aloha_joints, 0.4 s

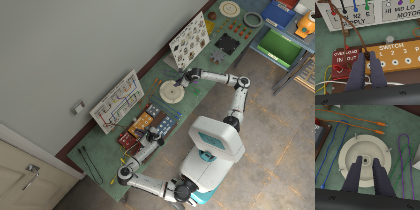R joints 64 74 -65 105 77 -68 16, 521 -378 170, 41 11 -91, 26 -97 0, 23. L joints 86 25 -110 118 32 -81 105, 512 71 127, 69 0 -72, 0 -100 0, 11. Torso joints 387. Base. Camera 138 430 1825, 21 -33 -92, -77 -63 5
[1.504, 0.444, -1.911, 2.052, 0.562, -1.416, 1.839, 0.09, 1.123, 1.300, -1.129, 1.838, 1.347, -1.188, 0.271, 0.18, 0.387, 0.000, 0.000, 0.000]

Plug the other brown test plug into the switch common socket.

[1.450, 0.431, -1.947, 2.007, 0.496, -1.385, 1.860, 0.00, 1.123, 1.300, -1.128, 1.838, 1.348, -1.189, 0.271, 0.18, 0.386, 0.000, 0.000, 0.000]
